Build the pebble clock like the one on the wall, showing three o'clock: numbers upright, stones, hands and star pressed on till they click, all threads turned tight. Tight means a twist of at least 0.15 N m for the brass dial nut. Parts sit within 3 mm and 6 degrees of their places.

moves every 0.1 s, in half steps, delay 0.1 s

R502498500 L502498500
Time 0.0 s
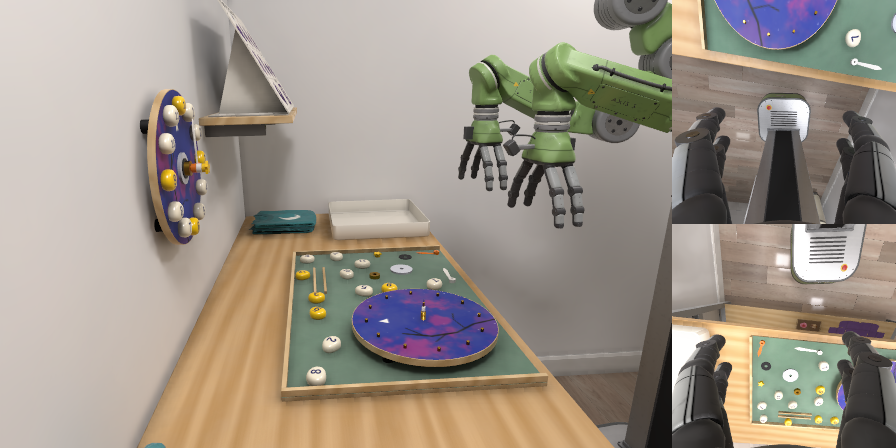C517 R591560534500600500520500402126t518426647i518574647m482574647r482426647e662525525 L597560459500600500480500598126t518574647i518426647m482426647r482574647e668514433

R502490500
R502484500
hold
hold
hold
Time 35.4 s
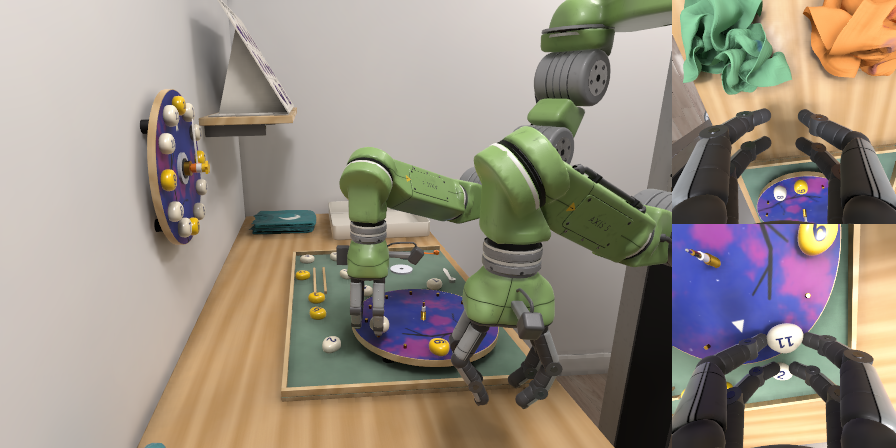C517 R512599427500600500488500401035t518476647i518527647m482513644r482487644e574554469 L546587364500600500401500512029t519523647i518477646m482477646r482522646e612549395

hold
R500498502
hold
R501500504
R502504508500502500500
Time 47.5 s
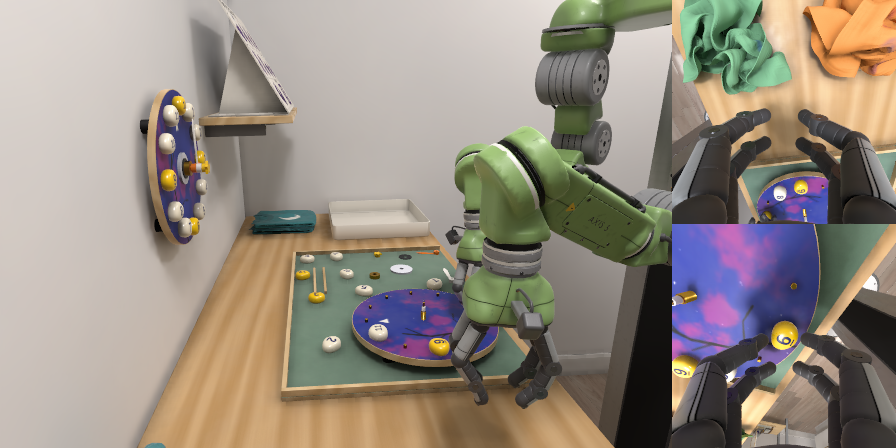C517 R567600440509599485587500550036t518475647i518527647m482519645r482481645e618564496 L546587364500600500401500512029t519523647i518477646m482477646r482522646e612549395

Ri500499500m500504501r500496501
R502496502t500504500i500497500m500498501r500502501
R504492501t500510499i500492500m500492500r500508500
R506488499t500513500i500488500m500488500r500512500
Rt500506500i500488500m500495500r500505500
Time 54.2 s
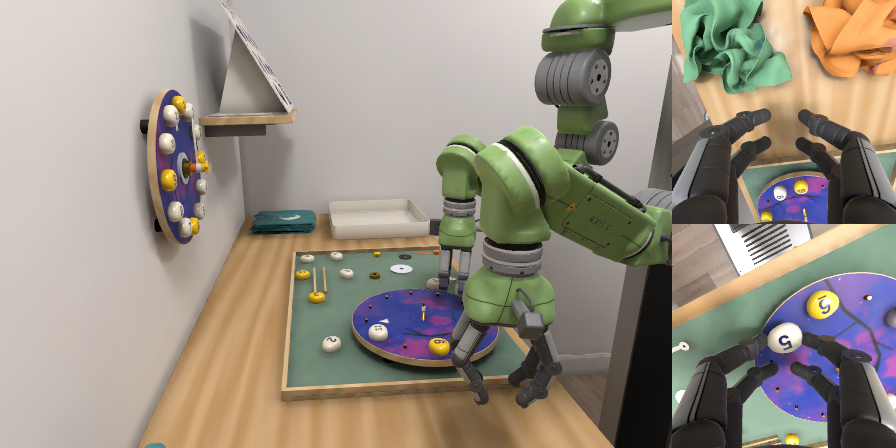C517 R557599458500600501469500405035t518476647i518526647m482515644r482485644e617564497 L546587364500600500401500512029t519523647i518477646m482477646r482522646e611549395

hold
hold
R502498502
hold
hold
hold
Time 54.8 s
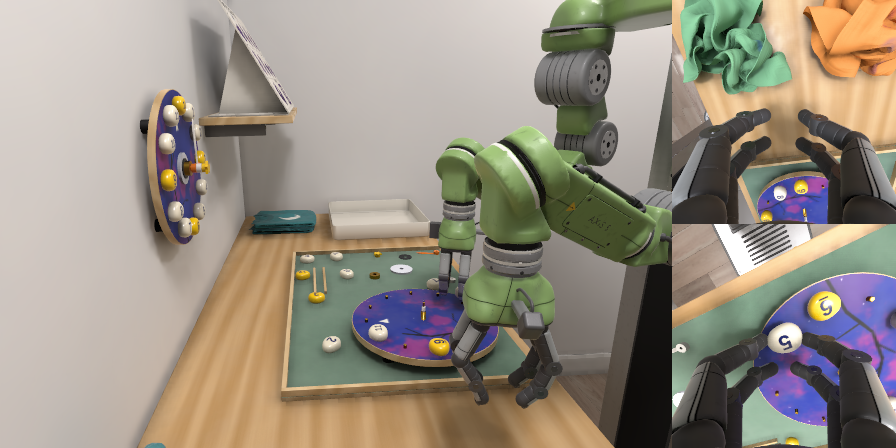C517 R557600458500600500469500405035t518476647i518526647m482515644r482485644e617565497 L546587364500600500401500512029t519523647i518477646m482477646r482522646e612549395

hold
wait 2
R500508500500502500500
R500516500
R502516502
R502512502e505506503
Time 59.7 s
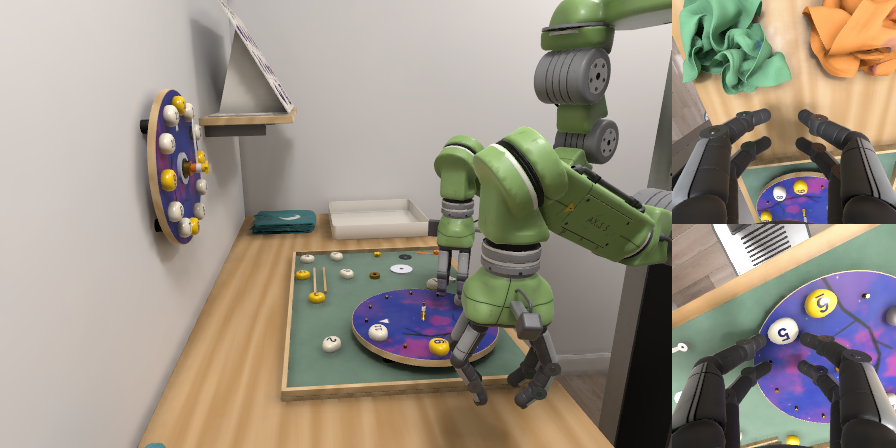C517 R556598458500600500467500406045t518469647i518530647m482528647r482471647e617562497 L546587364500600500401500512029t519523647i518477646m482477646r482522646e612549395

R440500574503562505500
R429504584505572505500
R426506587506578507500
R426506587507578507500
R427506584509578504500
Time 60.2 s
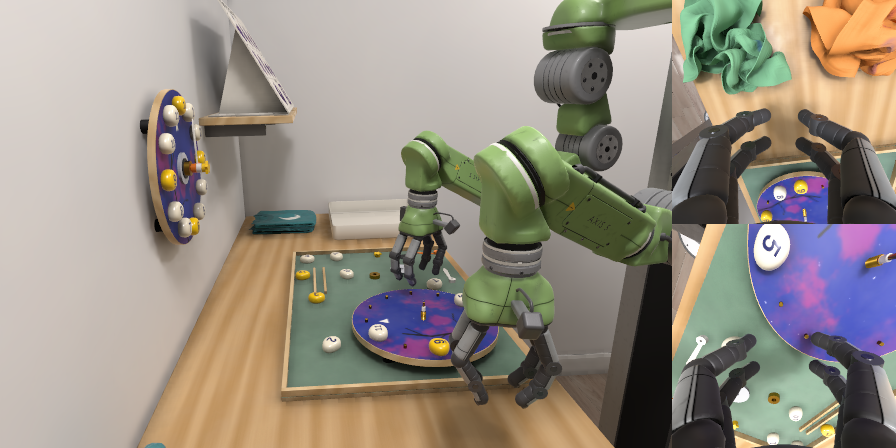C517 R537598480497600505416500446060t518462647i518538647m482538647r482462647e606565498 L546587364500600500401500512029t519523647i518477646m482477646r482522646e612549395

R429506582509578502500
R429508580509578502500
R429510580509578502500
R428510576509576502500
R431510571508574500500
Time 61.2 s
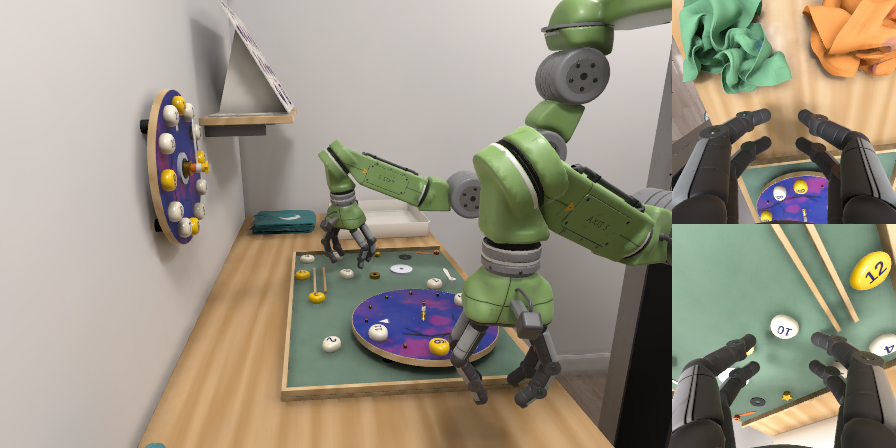C517 R506604514510599513417501556061t518462647i518538647m482538647r482462647e575562504 L546587364500600500401500512029t519523647i518477646m482477646r482522646e612549395

hold
hold
hold
R504522499t500506500i500494500m500494500r500506500
R504542499500498500500t500511500i500489500m500489500r500511500
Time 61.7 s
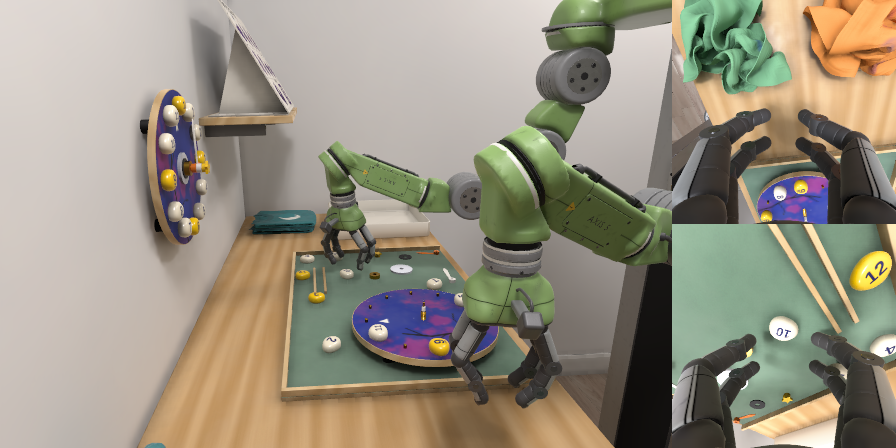C517 R506604514509599514417500556061t518462647i518538647m482538647r482462647e575563504 L546586364500600500401500512029t519523647i518477646m482477646r482522646e612549395

R502534500t500512500i500488500m500488500r500512500
R502514500t500512500i500487500m500488500r500512500
R504504499t500513500i500488500m500487500r500513500
Rt500506500i500487500m500494500r500506500
Rt500499500i500498499m500494500r500506500
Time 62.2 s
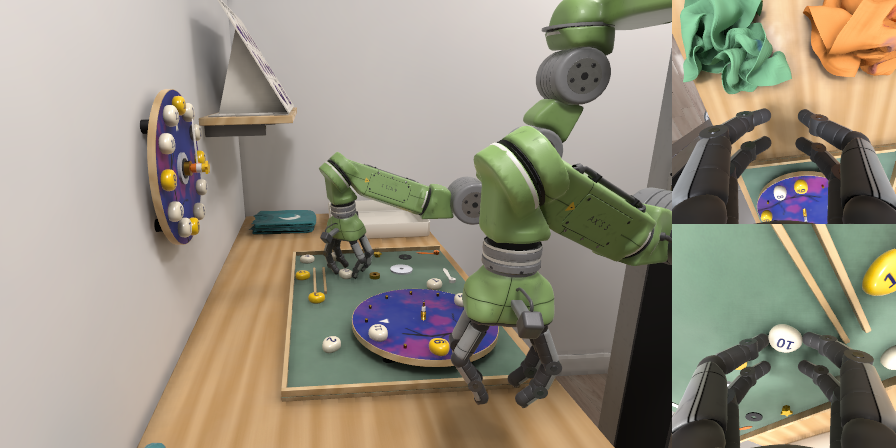C517 R506610514509599514417499555035t518478647i518529648m482523647r482477647e576566504 L546586364500600500401500512029t519523647i518477646m482477646r482522646e612549395

Rt500505498i500492497m500496498r500504498
Rt500510497i500487496m500492497r500508497
Rm500493497r500507497
hold
hold
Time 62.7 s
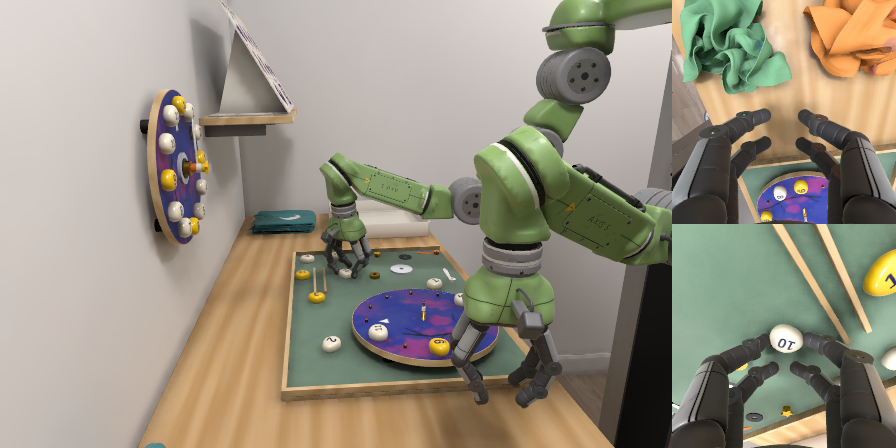C517 R506611514509599514417500555033t518479647i518528647m482513644r482487644e576566504 L546586364500600500401500512029t519523647i518477646m482477646r482522646e612549395

R507488482500484498500t500508498
R510472459502464498500
R514466428502438500500
R518470398500416500500
R519474384500406500500
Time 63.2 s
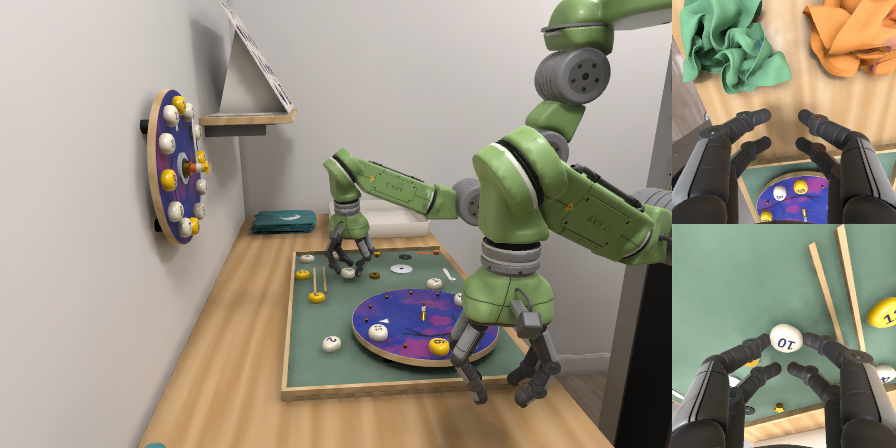C517 R508606505505599516405500531033t518479647i518528647m482511644r482489644e579566500 L546587364500600500401500512029t519523647i518477646m482477646r482522646e612549395

R519476382500404500500
R518478380500404498500
R518478378498406498500
R519480376498404498500
R521480375500402500500
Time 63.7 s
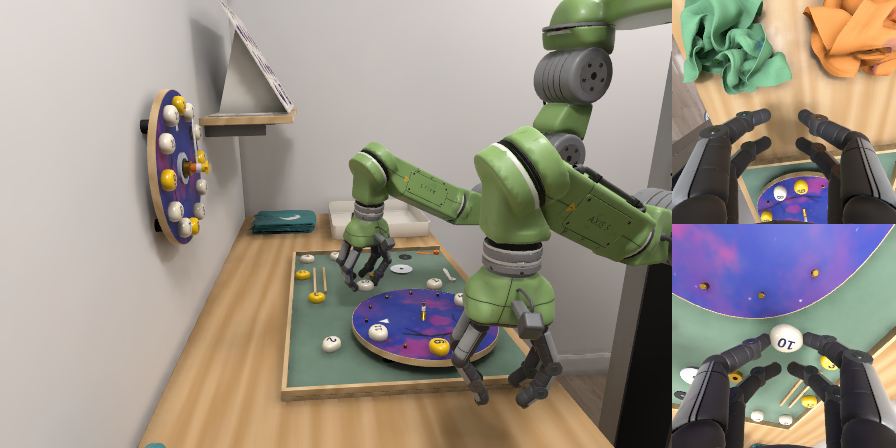C517 R512600472490598514417500444033t518479647i518528647m482511644r482489644e586566488 L546587364500600500401500512029t519523647i518477646m482477646r482522646e612549395

R523480373498404500500
R526482370498404498500
R529486372498404498500
R530488376498406500500
R527494392498418500500
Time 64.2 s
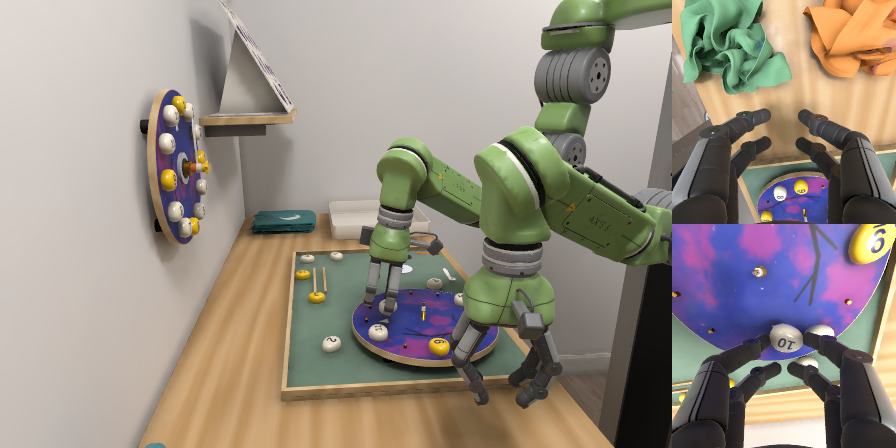C517 R519595432483599500505501400033t518479647i518528647m482511644r482489644e587561473 L546587364500600500401500512029t519523647i518477646m482477646r482522646e612549395

R522502416498436500500
R511510455498464500500
R504516491
R501514504
R501510506
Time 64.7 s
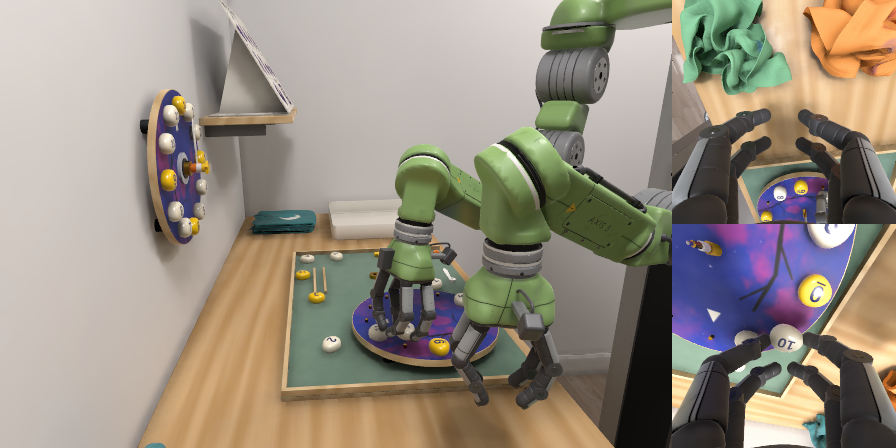C517 R523597416485599493543501410033t518479647i518528647m482511644r482489644e587560469 L546587363500600500401500512029t519523647i518477646m482477646r482522646e612549395

R501504504
hold
hold
hold
hold
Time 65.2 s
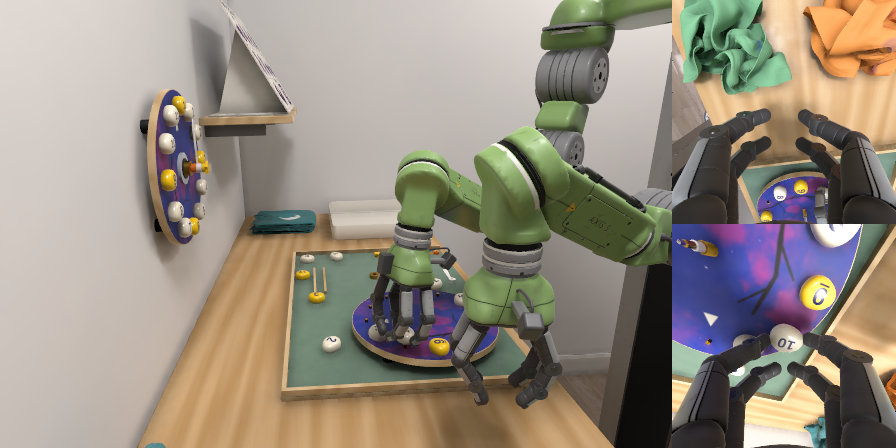C517 R522599417485599493543500410033t518479647i518528647m482511644r482489644e587561469 L546587363500600500401500512029t519523647i518477646m482477646r482522646e612549395

hold
hold
R503496504
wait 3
R502506502500498500500
R502514502
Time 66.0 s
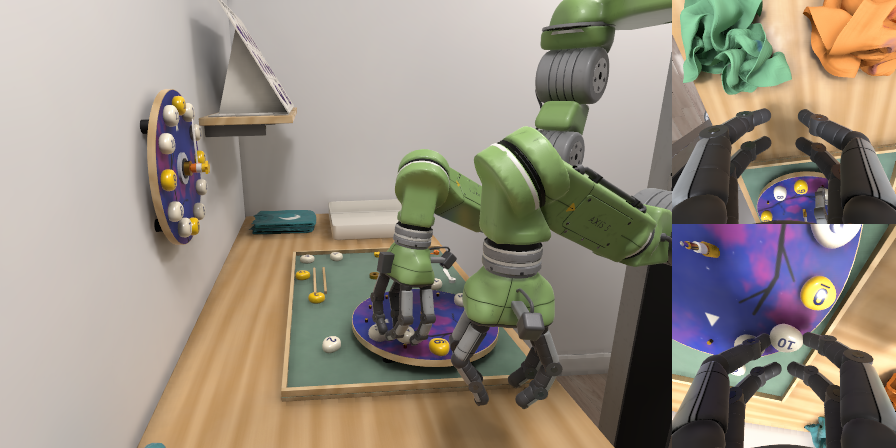C517 R523599417485599493543500410033t518479647i518528647m482511644r482489644e588561470 L546587363500600500401500512029t519523647i518477646m482477646r482522646e612549395

R502516502500498500500
R502514502
hold
R502502502
Rt501506498i500491498m500503501r500497501
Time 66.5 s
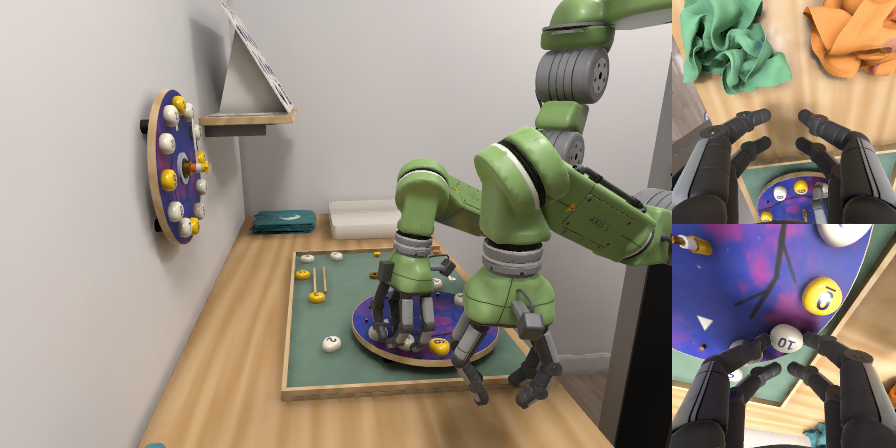C517 R523602417485599493544500410033t518479647i518528647m482511644r482489644e588562470 L546587363500600500401500512029t519523647i518477646m482477646r482522646e612549395

hold
Rt500505499i500493499m500502501r500498501
R503500504t499502500i500497500m500499500r500501500
R503502504t499500500i500501500m500498499r500502499
Rt500499499m500500499r500500499
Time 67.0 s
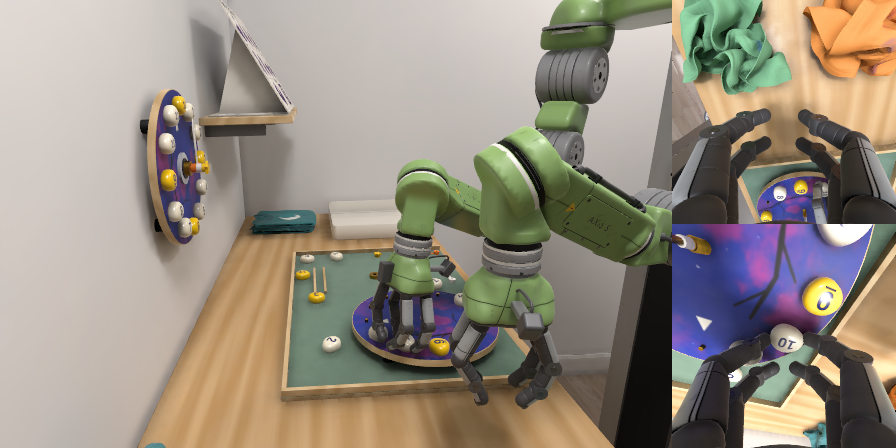C517 R523603417485599493544500410034t518479648i518529648m482513645r482487645e588563470 L546587363500600500401500512029t519523647i518477646m482477646r482522646e612549395

R502498502t500498500i500501500m500501500r500499500
R502490502t500497500i500502500m500503500r500497500
R500482502t500494500i500505499m500508501r500492501
R500484502t500493500i500506500m500514502r500486502
Rt500495499i500503499m500513502r500487502
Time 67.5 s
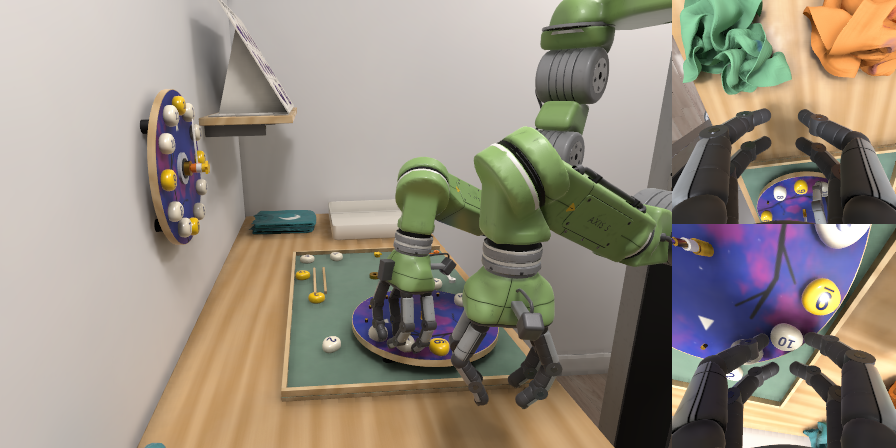C517 R523601417485599493544500410041t518475647i518532647m482515644r482485644e588562470 L546587363500600500401500512029t519523647i518477646m482477646r482522646e612549395

R502498502i500500499
Ri500497500m500505501r500495501
Rt501503500i500497500m500498501r500502501
R502494498t501509500i500492500m500491500r500509500
R501488494t500512500i500488500m500488500r500512500
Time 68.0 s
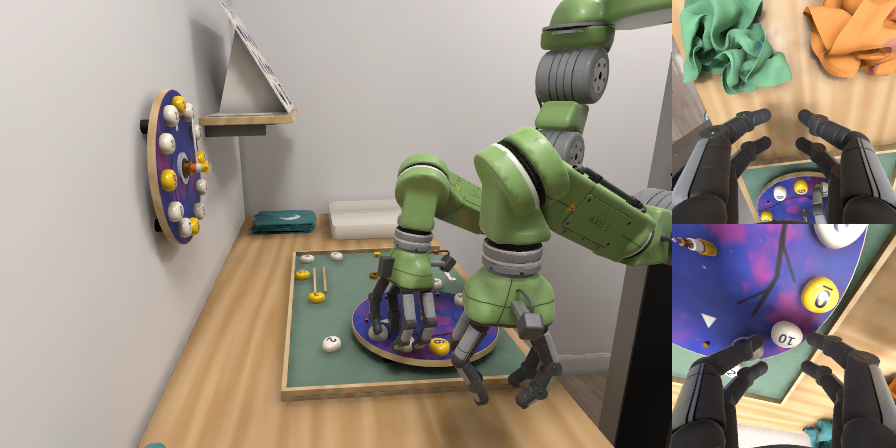C517 R523600417485599493544500410046t518471646i518533647m482528647r482472647e588562470 L546587363500600500401500512029t519523647i518477646m482477646r482522646e612549395

R501490496t500512500i500488500m500488500r500512500
Rt500505500i500488500m500495500r500505500
Rt500505500i500495500m500496500r500504500
Ri500494500
R503502504t500503499i500495498m500495498r500505498
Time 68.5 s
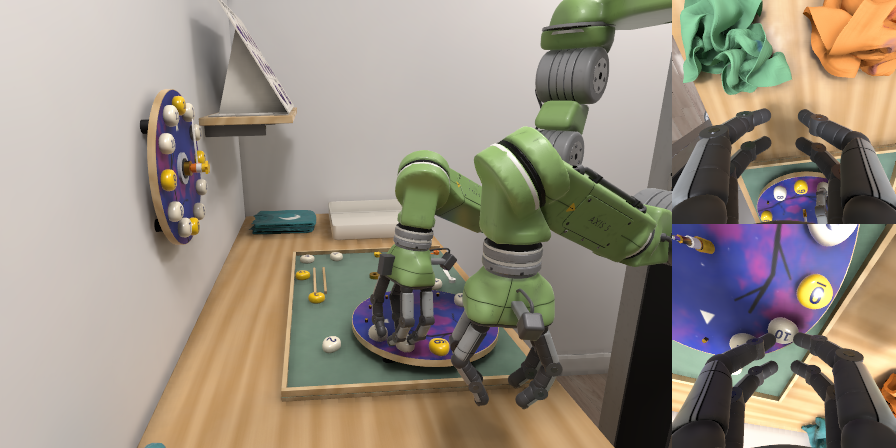C517 R523599415485599493544500410017t519484647i518518647m482515647r482485647e587561469 L546587363500600500401500512029t519523647i518477646m482477646r482522646e612549395

R505508503t500511495i500483493m500483493r500517493
R505514505t500500501i500498500m500500501r500499500
R505522505t500501500i500498500m500502501r500498501
R507530507t500505498i500492497m500498499r500502499
R508534509r500505498
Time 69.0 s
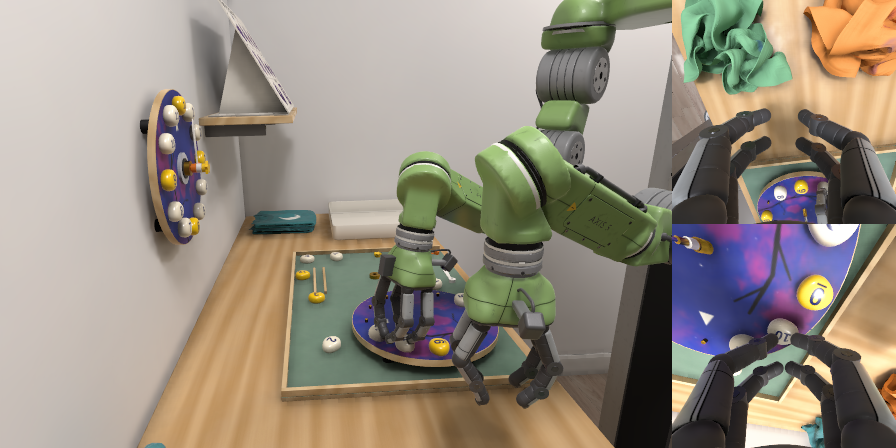C517 R523599415484598492544500410012t518487646i518515646m482510646r482490645e587561469 L546586364500600500401500512029t519523647i518477646m482477646r482522646e612549395

R508536509i500492498
R508534509
R508532509
R507530507
hold
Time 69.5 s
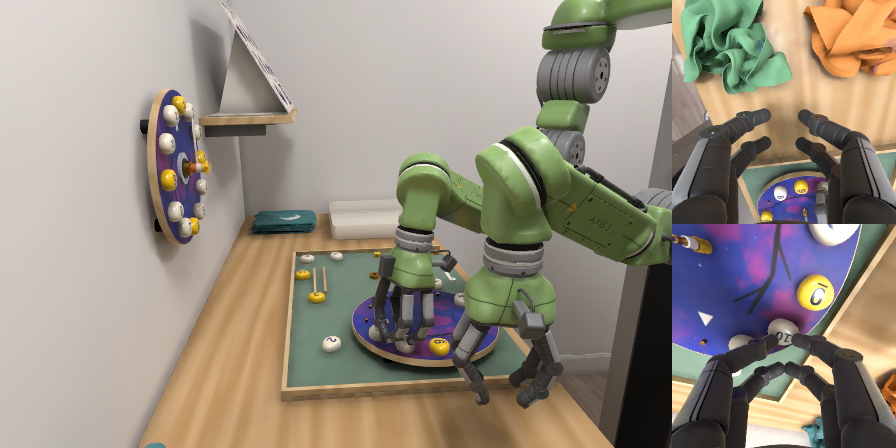C517 R523600415484598492544500410013t518487645i518516645m482507644r482493644e587561469 L546587364500600500401500512029t519523647i518477646m482477646r482522646e611549395

hold
R505512505t500502500i500494499m500501500r500499500
R502496502t500491501i500505501m500513502r500487502
R500484502t501479501i500518501m500526503r500474503
R497474507498498502500t500476501i500522501m500528502r500472502
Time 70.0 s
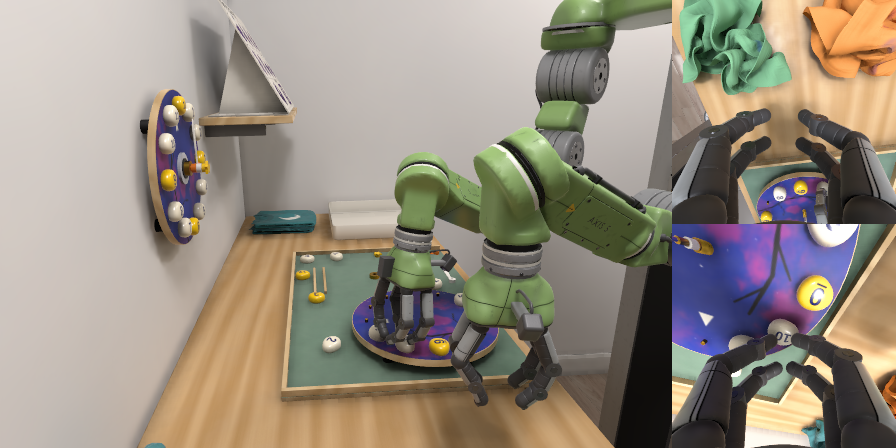C517 R523599415486599493544500410019t518482646i518517646m482513645r482487645e587561469 L546587363500600500401500512029t519523647i518477646m482477646r482522646e612549395

R482480534500484500500
R464492563501468496500t500493500r500490500
R448502584505456493500
R436506595505450495500
R435510599505448495500m500501500
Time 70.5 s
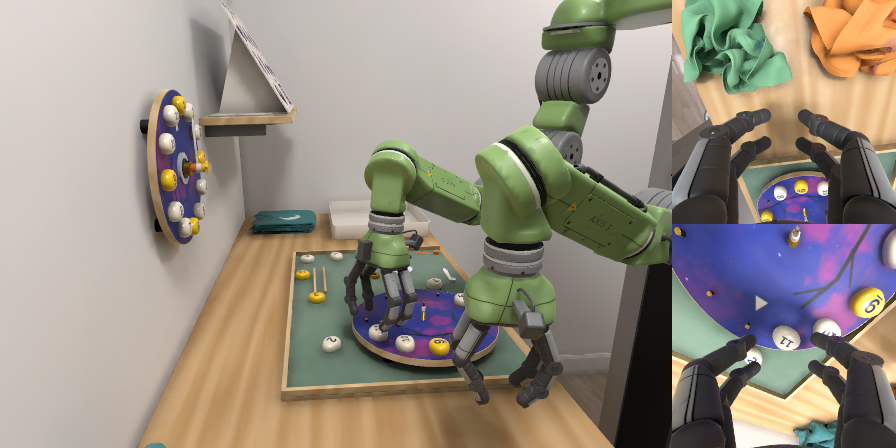C517 R513597430491599492566500425059t518462647i518537647m482537647r482463647e582559473 L546586364500600500401500512029t519523647i518477646m482477646r482522646e612549395

R437510601507448494500
R439510602507448496500
R441512602508448498500
R441514602510448498500
R444514597508450498500
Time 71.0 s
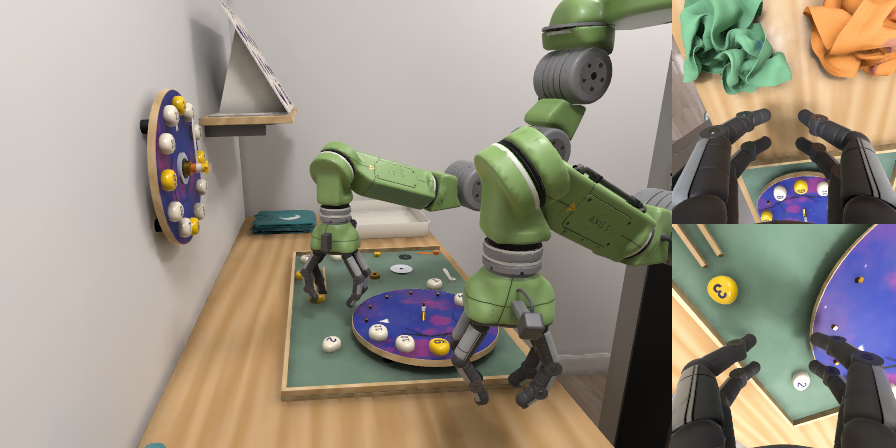C517 R494601460499600496595499470059t518462647i518537647m482538647r482462647e567550485 L546586364500600500401500512029t519523647i518477646m482477646r482522646e612549395

R455516581506458501500
R467514560506470501500
R486510529504484501500
R498508509
hold
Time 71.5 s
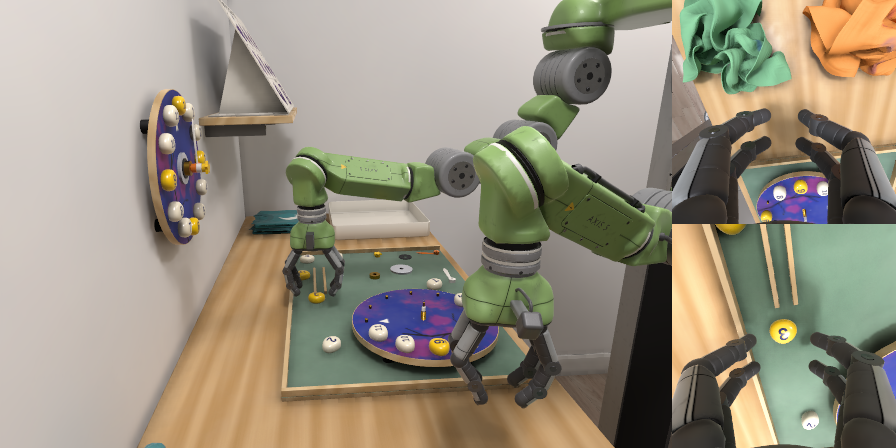C517 R486605474501600500600499494059t518462647i518537647m482538647r482462647e562546489 L546587364500600500401500512029t519523647i518477646m482477646r482522646e612549395

R502500500
hold
hold
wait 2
R504498499
hold
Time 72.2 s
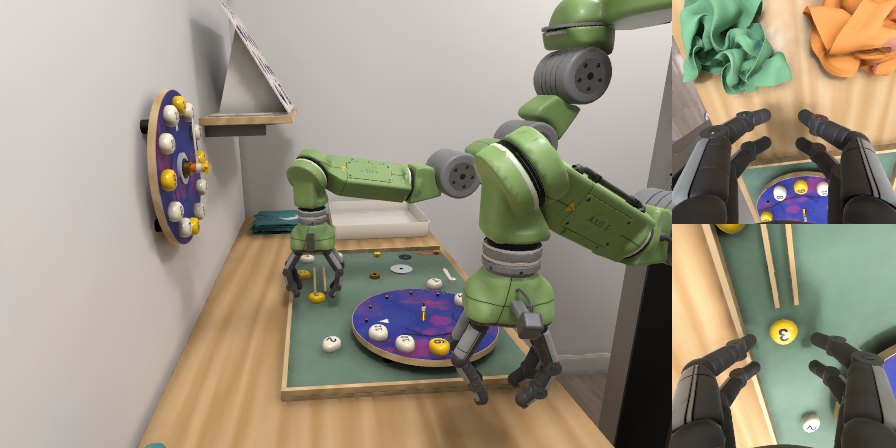C517 R486605473500600500600500493059t518462647i518537647m482538647r482462647e562547489 L546587364500600500401500512029t519523647i518477646m482477646r482522646e612549395

hold
hold
R504522499500490500500t500506500i500494500m500494500r500506500
R506542499500482500500t500511500i500489500m500489500r500511500
R506534499498486500500t500512500i500488500m500488500r500512500
R502514502t500512500i500488500m500488500r500512500
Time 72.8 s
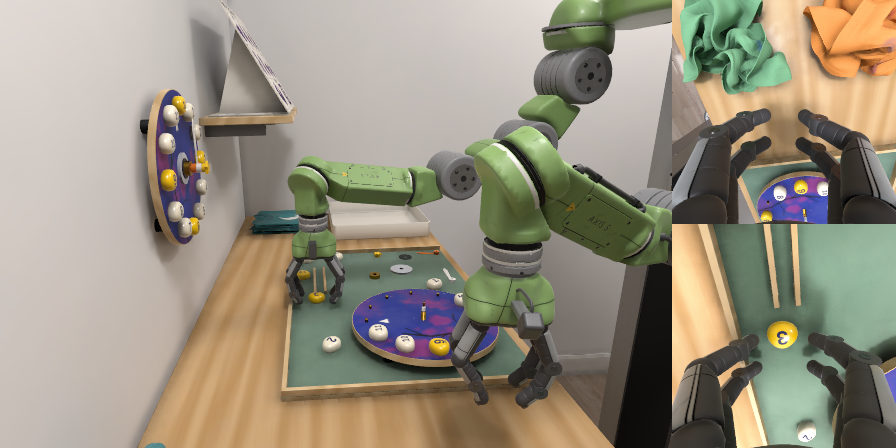C517 R487611473501600500600499501045t518470647i518531647m482531647r482469647e562549489 L546587364500600500401500512029t519523647i518477646m482477646r482522646e612549395

Rt500512500i500488500m500488500r500512500
Rt500501499i500498499m500498499r500503499
Rt500503498i500493498m500496498r500504498
R502502502t500504498i500492497m500497498r500503498
Rt500508498i500490497m500494498r500506498
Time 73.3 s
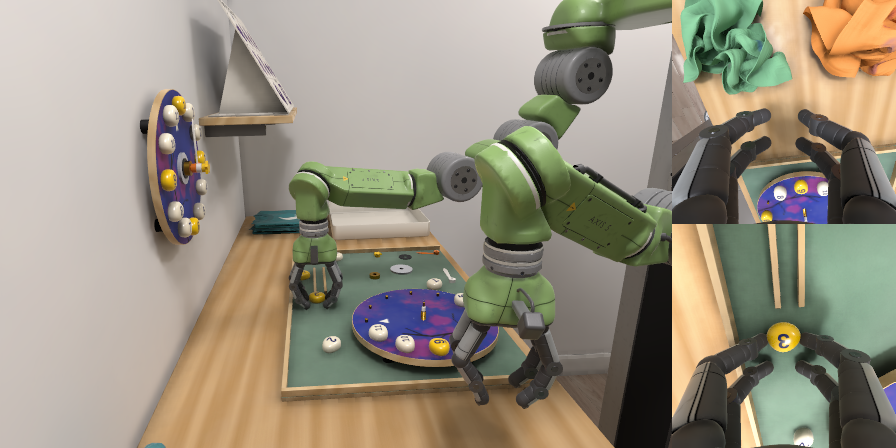C517 R487612473500600500600500502033t518475647i518525646m482521646r482479646e562549489 L546587364500600500401500512029t519523647i518477646m482477646r482522646e612549395

Ri500490498
hold
Rt500506498i500491498m500500501r500500501
R504498501500502500500m500500501r500501500
R518482498500516500500i500492498m500501500r500499500
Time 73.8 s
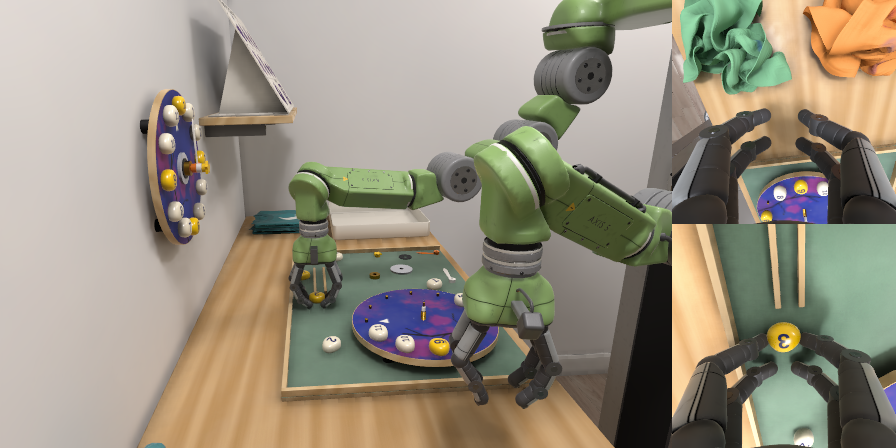C517 R487612473500600500600500502032t518476646i518524646m482516645r482484645e562549489 L546587364500600500401500512029t519523647i518477646m482477646r482522646e612549395

R538464494500536502500t500504499i500494499m500503500r500497500
R565460489500562500500r500497501
R589462486500586500500m500502501
R600466488500598500500t500505499i500493498
R604470489500600498500i500492498m500498500r500501500
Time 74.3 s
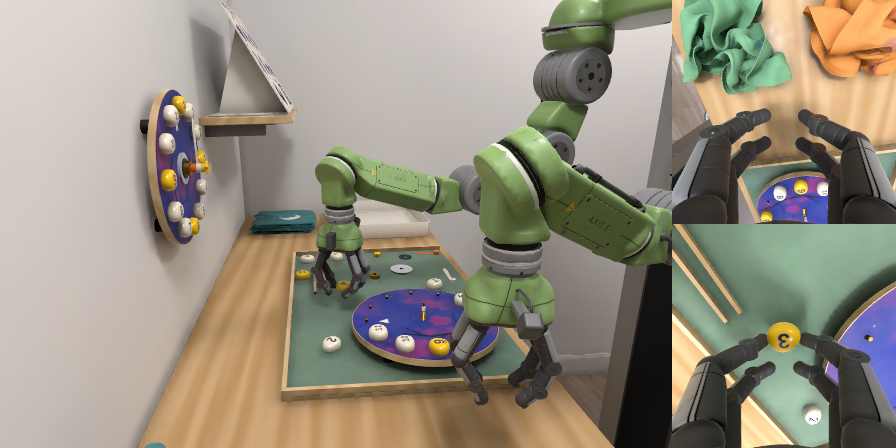C517 R502603470499600500587501450032t518476646i518525647m482519645r482482645e574556490 L546587364500600500401500512029t519523647i518477646m482477646r482522646e612549395

R604472491499602496500t500506498i500491497m500497499r500503499
R603474493499598496500t500507498i500490497m500497499
R593482495499586496500
R575490497500570498500
R544502497500540498500
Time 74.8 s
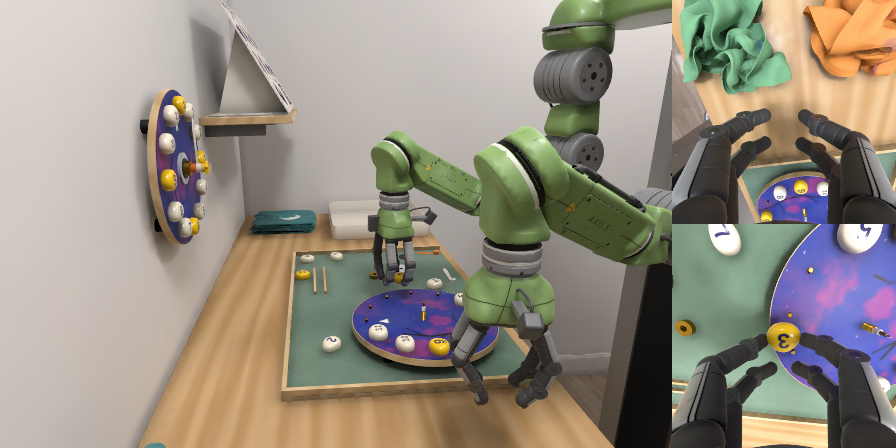C517 R529597468499600500517500402032t518476646i518524646m482516644r482484644e595563492 L546587364500600500401500512029t519523647i518477646m482477646r482522646e612549395

R514514499
R502516502t500506499i500492498m500501500r500499500
R500510502t500504499i500494499m500503501r500497501
R500504502500500498500
R502500502
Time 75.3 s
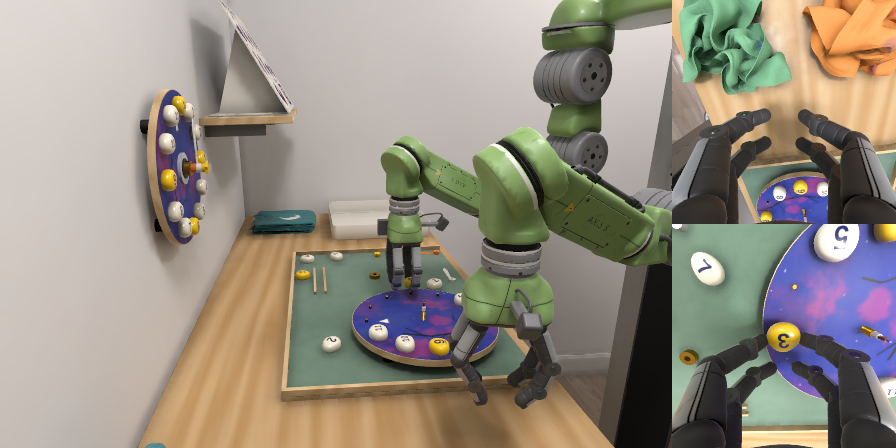C517 R532600468500600500506500400032t518476647i518524647m482517645r482483645e600565493 L546587364500600500401500512029t519523647i518477646m482477646r482522646e612549395

hold
hold
R500506502500502500500
R500514502
R500516502
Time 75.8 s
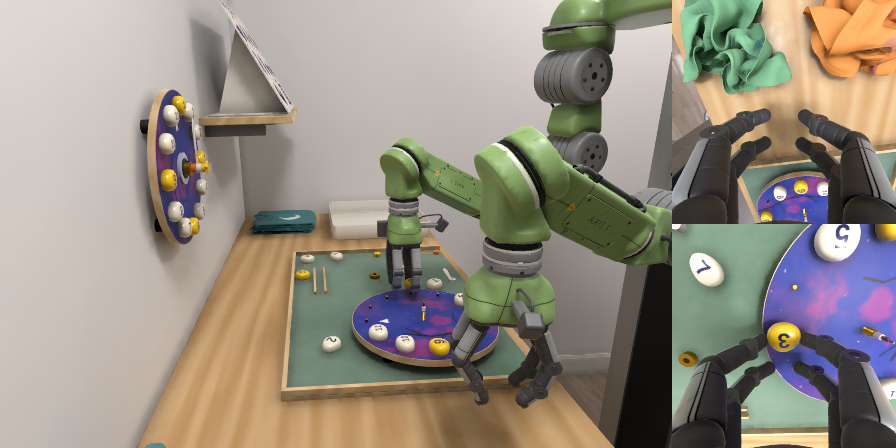C517 R532601468500600500506500400032t518476647i518525647m482518645r482481645e600565493 L546587364500600500401500512029t519523647i518477646m482477646r482522646e612549395

R500514502e502506502
R502506500500500502500e502502502
Re500500500
hold
hold
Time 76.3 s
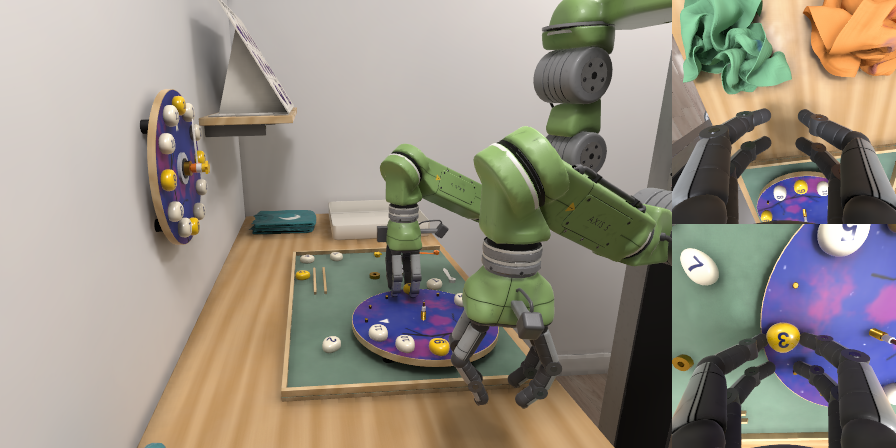C517 R532603468500600500505500400032t518476647i518524647m482518645r482481645e600567493 L546587364500600500401500512029t519523647i518477646m482477646r482522646e612549395

R502502502t500504499i500496499
R502504502t500501500i500499500
Rt500499500i500501500
R502496502t500498500i500501500m500502500r500498500
R502488502t500498500i500502500m500503500r500497500
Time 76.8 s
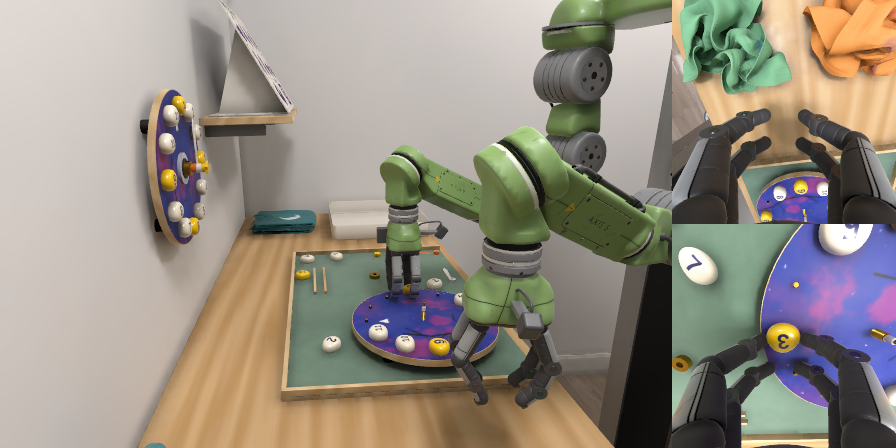C517 R532603468500600500505500400035t518474647i518526647m482519645r482481645e600567493 L546587364500600500401500512029t519523647i518477646m482477646r482522646e612549395

R502482502t500498500i500503500m500504500r500496500
Rt500497500i500504500m500507501r500493501
R502496500i500502500m500507501r500493501
hold
hold
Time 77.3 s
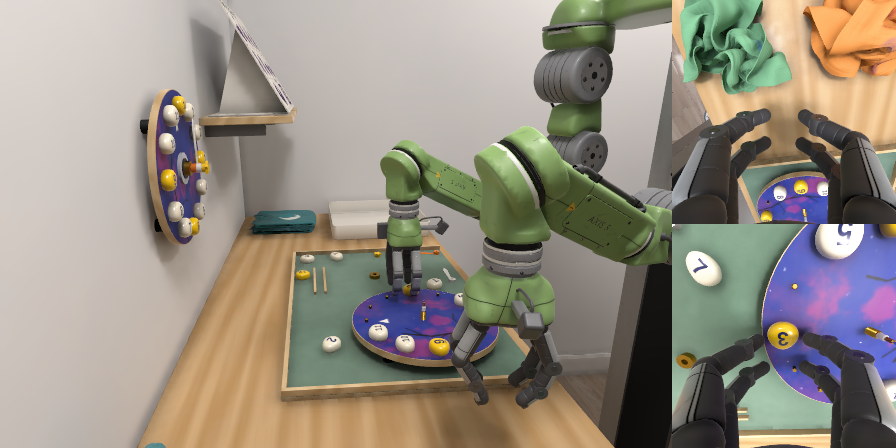C517 R532601468500600500505500400042t518471647i518529647m482526646r482474646e600565493 L546587364500600500401500512029t519523647i518477646m482477646r482522646e612549395

R502498502t500504499i500496499m500498500r500502500
R502492502t500509499i500491499m500491500r500509500
R502488502t500512500i500487500m500489500r500511500
R502492502t500511500i500488500m500489500r500511500
R502496502t500503500i500495499m500495499r500505499
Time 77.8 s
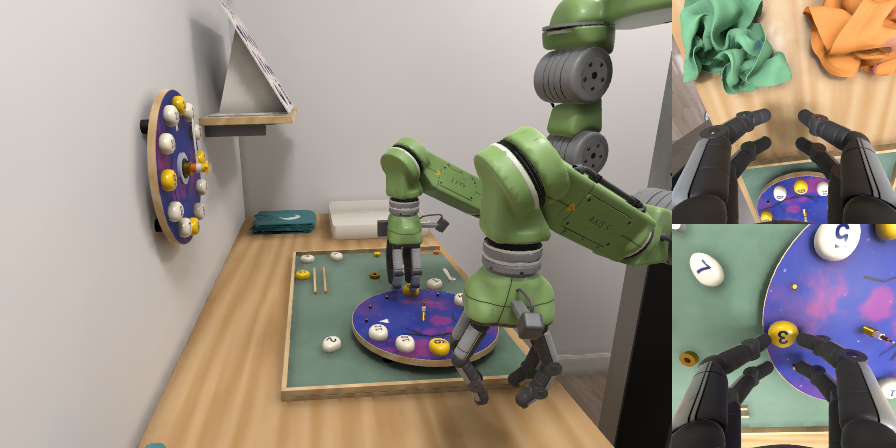C517 R532600468500600500505500400022t518481646i518519647m482519646r482481646e600564493 L546587364500600500401500512029t519523647i518477646m482477646r482522646e612549395

R502498502t500512495i500483493m500482493r500518493
Rt500501500i500499500m500499500r500501500
Rt500509497i500487496m500488496r500512496
R502500502t500496502i500505503m500506503r500494503
R504508501t500503500i500495499m500495499r500505499
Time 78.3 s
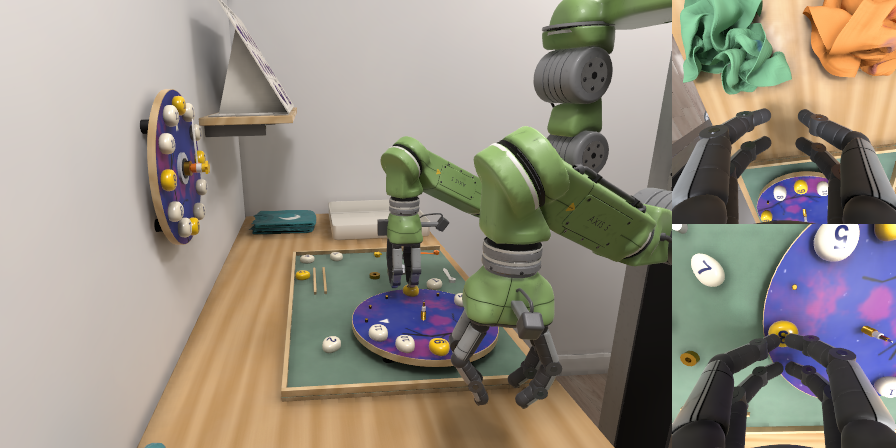C517 R532600468500600500505500400000t518490644i518506644m482507644r482493644e600564493 L546587364500600500401500512029t519523647i518477646m482477646r482522646e612549395

R504516501t500496502i500507503m500506503r500494503
R507524503t500498502i500507503
R509530504t500497502i500508504
Ri500509504
Ri500510504
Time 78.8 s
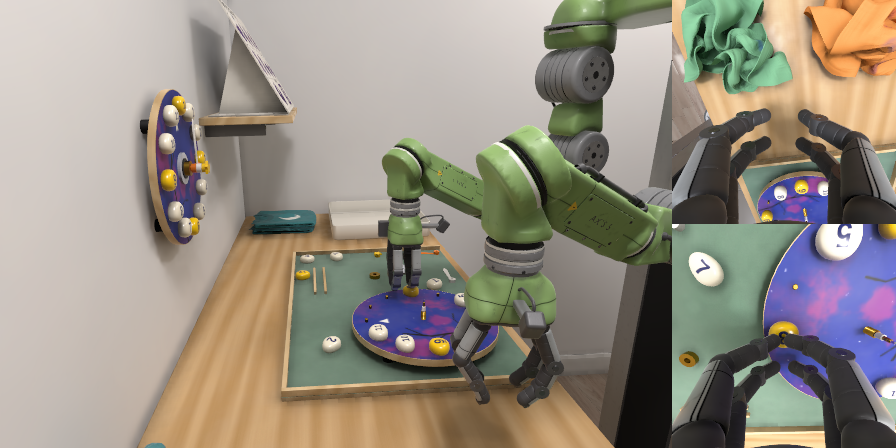C517 R532600468499600500505500400003t518489645i518508644m482512646r482487646e600565493 L546586364500600500401500512029t519523647i518477646m482477646r482522646e612549395

R509526502t501495503i500511505
R509524502t501495504i500512506
Rt501494504i500513506
R509524502t501493504i500514506
Rt501492504i500515506
Ri500516506
R508522500t501488504i500520506m500503500r500497500
R504512501t501481504i500528505m500509500r500491500
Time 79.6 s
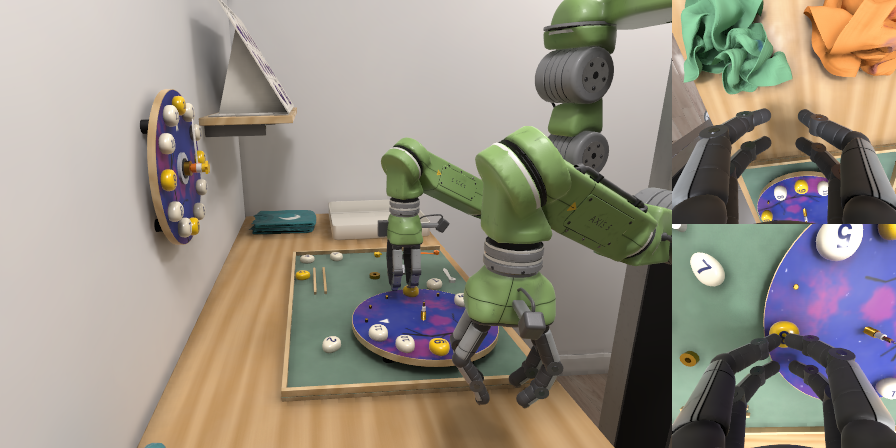C517 R532600468500600500506500400003t518489645i518509644m482513647r482486647e600565493 L546586364500600500401500512029t519523647i518477646m482477646r482522646e612549395

R502498500t501472503i500537504m500514500r500486500
R502486500t500474500i500543501m500517500r500483500
R499476504t499487498i500523498m500518500r500482500
R486480531499490504500t499496498i500501498m500513500r500487500
R472490561499480504500t500501499i500491499m500508500r500492500
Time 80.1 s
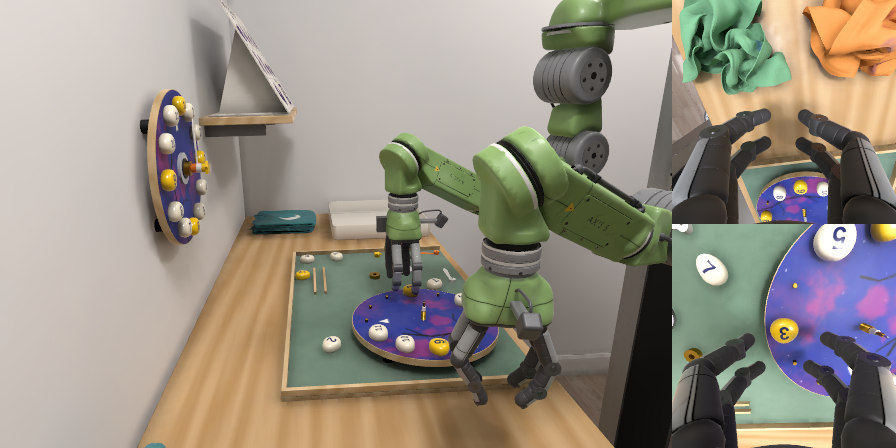C517 R531597469500600500507500400073t519460647i518549647m482533647r482466647e600563493 L546587364500600500401500512029t519523647i518477646m482477646r482522646e612549395

R458498584499474506500i500491500
R449504598499470506500t500501500
R446506603500470508500
R446506603500470508500
R447506603498468509500
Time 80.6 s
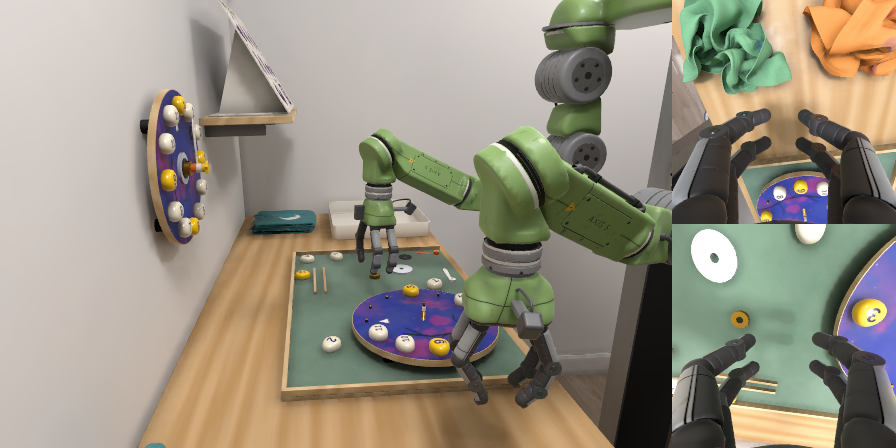C517 R518598494495600498532500405062t518461647i518539647m482539647r482461647e595562500 L546587364500600500401500512029t519523647i518477646m482477646r482522646e612549395

R449508602498468509500
R448508605498468509500
R448508605497468507500
R447508603497468507500
R450510596497470507500
